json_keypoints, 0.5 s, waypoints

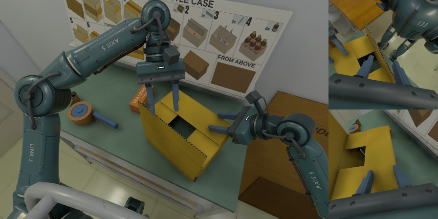R 489 -102 210, 20 74 -65, 96 -26 -1, 50. L 398 45 324, -48 -31 -82, -53 85 -2, 50. Base. Camera 167 -62 679, 52 24 -82, 41 -91 -1
{"right": {"points": [465.4, -190.7, 287.0, 455.0, -92.9, 209.8, 522.9, -111.3, 209.3]}, "left": {"points": [455.1, 82.3, 423.3, 379.7, 75.1, 323.9, 416.6, 15.4, 325.0]}, "base": [0.0, 0.0, 0.000]}

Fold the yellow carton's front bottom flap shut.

{"right": {"points": [466.1, -189.9, 284.7, 455.5, -92.5, 207.0, 523.4, -110.9, 206.5]}, "left": {"points": [400.6, 128.8, 394.3, 306.8, 75.6, 331.0, 366.1, 51.7, 302.1]}, "base": [-0.2, 0.0, 0.000]}
